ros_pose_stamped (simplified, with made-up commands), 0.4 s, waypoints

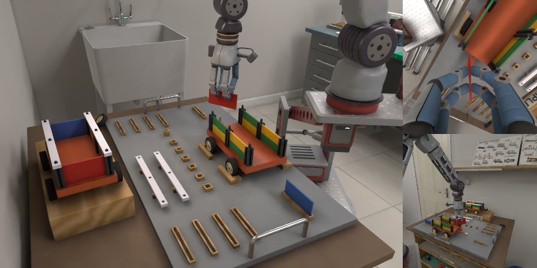R 398 -421 164, -1 -3 -100, 92 -39 0, 0, tips 18 -7 145, 18 7 146, -18 7 146, -18 -6 146. Base. Camera 1342 -412 546, -87 -7 -48, -8 100 1
pose: {position: {x: 0.3984, y: -0.4207, z: 0.1641}, orientation: {x: 0.832, y: 0.554, z: -0.014, w: 0.011}}
gripper: {position: 0.0000}
thumb: {thumb_x: 0.0184, thumb_y: -0.0068, thumb_z: 0.1453}
index: {index_x: 0.0184, index_y: 0.0066, index_z: 0.1461}
middle: {middle_x: -0.0184, middle_y: 0.0070, middle_z: 0.1459}
ring: {ring_x: -0.0184, ring_y: -0.0064, ring_z: 0.1461}
base: {forward: 0.0000, left: 0.0000, turn_left: 0.000}

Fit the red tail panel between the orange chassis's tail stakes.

pose: {position: {x: 0.5016, y: -0.3654, z: 0.1876}, orientation: {x: 0.691, y: 0.722, z: -0.018, w: 0.020}}
thumb: {thumb_x: 0.0184, thumb_y: 0.0155, thumb_z: 0.1316}
index: {index_x: 0.0184, index_y: -0.0273, index_z: 0.1230}
middle: {middle_x: -0.0184, middle_y: -0.0269, middle_z: 0.1229}
ring: {ring_x: -0.0184, ring_y: 0.0282, ring_z: 0.1223}
